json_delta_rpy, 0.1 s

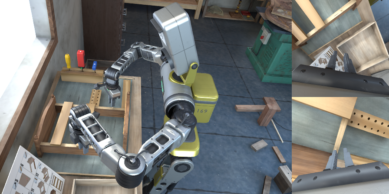R 344 -196 131, 0 0 -100, 48 -88 0, 20. L 432 225 262, 0 0 -100, -69 72 0, 22. Base. Camera 285 884 1166, -9 -74 -67, -99 2 11

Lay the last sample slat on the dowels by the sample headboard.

{"right": {"position": {"x": -0.5, "y": -0.5, "z": 2.6}, "rotation": {"roll": 0.0, "pitch": 0.0, "yaw": -0.2}}}
